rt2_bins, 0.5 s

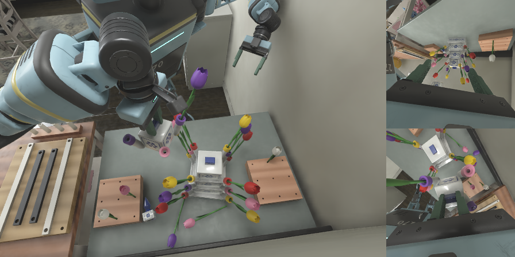R 423 -274 482, -2 0 -100, 39 -92 -1, 25. L 373 228 306, 14 -81 -57, 99 17 1, 90. Base. Camera 666 -377 853, -39 36 -85, 72 69 -3

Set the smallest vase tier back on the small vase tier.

0 160 160 128 127 128 56 255 128 128 128 128 128 128 47 128 128 128
